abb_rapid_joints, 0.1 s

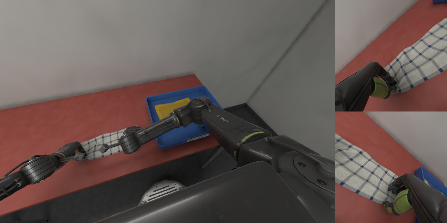R joints 64 5 -102 99 25 -87 102, 405 77 15, 1 1 -100, 100 1 1, 29, tips 15 24 125, 21 68 125, 4 69 125, -13 67 122, -28 70 109. L joints 49 78 -86 120 21 -45 74, 401 331 16, 2 0 -100, -100 -1 -2, 0, tips 15 -35 125, 21 -49 125, 4 -51 125, -13 -47 121, -28 -49 109. Torso joints 466. Base. Camera 93 -21 609, 60 -19 -78, -30 -96 0
T_ROB_R: MoveAbsJ [64.3,5.4,-101.7,99.3,24.6,-87.5,101.9], vmax, fine, tool0;
T_ROB_R: g_MoveTo 29.1;
T_ROB_R: Set_thumb [14.8,24.3,124.5];
T_ROB_R: Set_index [21.1,68.1,125.4];
T_ROB_R: Set_middle [3.9,68.5,124.9];
T_ROB_R: Set_ring [-12.7,66.9,121.9];
T_ROB_R: Set_little [-27.9,69.7,108.9];
T_ROB_L: MoveAbsJ [48.8,77.5,-86.0,119.7,20.9,-45.0,74.2], vmax, fine, tool0;
T_ROB_L: g_MoveTo 0.1;
T_ROB_L: Set_thumb [14.5,-34.9,125.3];
T_ROB_L: Set_index [21.2,-49.1,125.3];
T_ROB_L: Set_middle [4.3,-50.7,125.2];
T_ROB_L: Set_ring [-12.6,-46.8,121.2];
T_ROB_L: Set_little [-27.9,-48.9,109.3];
Set_torso [466.0];
Set_base [0.0,0.0,0.0];

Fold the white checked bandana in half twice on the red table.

T_ROB_R: MoveAbsJ [64.1,5.5,-101.8,98.5,24.7,-86.8,101.6], vmax, fine, tool0;
T_ROB_R: g_MoveTo 19.7;
T_ROB_R: Set_thumb [14.9,28.5,124.5];
T_ROB_R: Set_index [21.1,63.0,125.4];
T_ROB_R: Set_middle [3.9,64.5,125.1];
T_ROB_R: Set_ring [-12.7,60.7,121.9];
T_ROB_R: Set_little [-27.9,64.6,108.9];
T_ROB_L: MoveAbsJ [48.6,77.3,-86.2,119.3,20.6,-44.8,74.3], vmax, fine, tool0;
T_ROB_L: g_MoveTo 0.0;
T_ROB_L: Set_thumb [17.8,-59.2,116.3];
T_ROB_L: Set_index [19.6,-36.9,120.4];
T_ROB_L: Set_middle [4.9,-45.1,122.4];
T_ROB_L: Set_ring [-12.5,-47.1,121.1];
T_ROB_L: Set_little [-27.7,-49.7,109.3];
Set_base [0.0,0.1,0.0];
